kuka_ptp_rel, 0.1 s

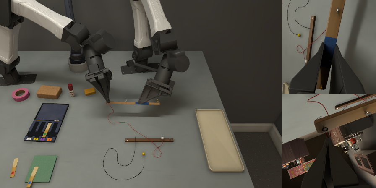R joints 64 28 87 26 129 54, 356 131 97, 78 17 -60, -4 97 22, 0. L joints -17 -10 142 19 53 65, 360 250 77, 55 -46 -70, -73 13 -67, 17. Camera 932 160 656, -72 11 -68, 16 99 0

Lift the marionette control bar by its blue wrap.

R: PTP_REL {A1 0.06, A2 0.04, A3 -0.01, A4 0.03, A5 0.00, A6 0.00}
R: GRIP(0.0)
L: PTP_REL {A1 -0.05, A2 0.00, A3 0.00, A4 0.00, A5 0.00, A6 0.00}
L: GRIP(7.0)
